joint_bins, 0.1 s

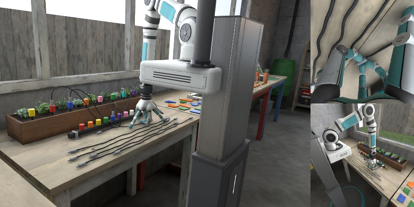R joints 21 58 118 -1 4 -1, 420 -135 1, -1 0 -100, 94 -33 -1, 10, tips 0 -13 133, 111 -36 131, 8 11 133, -7 11 133, -112 -36 130. Torso joints 872. Base. Camera -383 826 455, 59 -77 -25, -78 -62 5

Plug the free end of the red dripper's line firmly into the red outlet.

128 128 128 128 128 128 0 128 128 128 128 128 128 128 128 128 128 127 128 129 129 129 128 128 128 128
